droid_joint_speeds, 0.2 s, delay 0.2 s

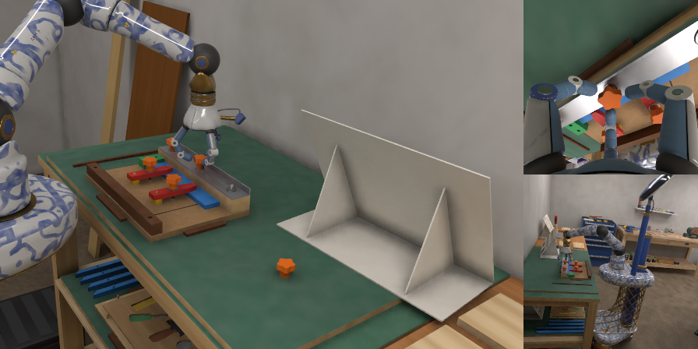R joints -44 53 -69 99 53 67 116, 537 -10 90, 1 -1 -100, -91 -41 0, 43, tips 0 -29 132, 22 18 131, -27 15 132. Torso joints 530. Base. Camera -132 -1052 593, 59 71 -39, 79 -61 8

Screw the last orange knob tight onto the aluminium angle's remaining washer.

[-0.04, -0.13, -0.12, -0.04, -0.14, 0.13, 0.09, 0.67, 0.000, -0.011, 0.002, 0.010, 0.003, -0.001, 0.000, 0.000, 0.000, 0.000, 0.000, 0.000, 0.00]
